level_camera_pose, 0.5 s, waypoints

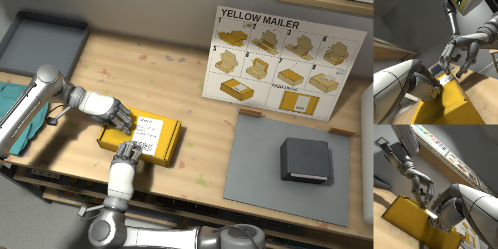R -146 893 346, 18 57 80, 13 -82 56, 19, tips 16 33 134, 25 68 135, 7 68 135, -11 44 71. L -164 893 421, 55 82 -16, -78 57 24, 0, tips 19 -50 132, 27 -57 137, 6 -48 131, -11 -44 67. Base. Camera 969, 2 90 44, 100 -2 0
R464723337518557580513418556019t500500500i500500500m500500500r500500500 L459723355555582484422557524000t500500500i500500500m500500500r500500500 B500500500

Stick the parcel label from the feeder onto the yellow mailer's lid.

R464721339518558580513418556020m499501501 L459724355555582484421557524000t499500500i498508498m500497502
